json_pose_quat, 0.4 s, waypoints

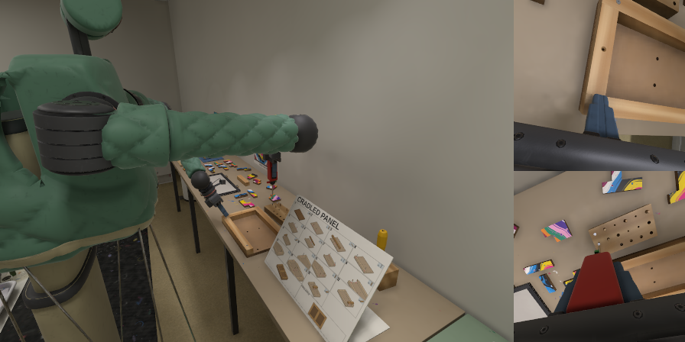R 699 371 1014, -1 0 -100, 3 -100 0, 42. L 438 331 854, 47 -18 -86, 9 -96 25, 0. Base. Camera 250 -824 1515, 27 89 -36, 95 -31 -3
{"right": {"position": [0.699, 0.371, 1.014], "rotation": [0.001, 1.000, 0.013, -0.003], "gripper": 0.042}, "left": {"position": [0.438, 0.331, 0.854], "rotation": [0.111, 0.962, 0.075, 0.237], "gripper": 0.000}, "base": [0.000, 0.000, 0.000]}

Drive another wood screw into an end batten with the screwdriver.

{"right": {"position": [0.700, 0.372, 1.007], "rotation": [0.002, 1.000, 0.013, -0.003], "gripper": 0.032}, "left": {"position": [0.438, 0.331, 0.847], "rotation": [0.111, 0.963, 0.076, 0.233]}}
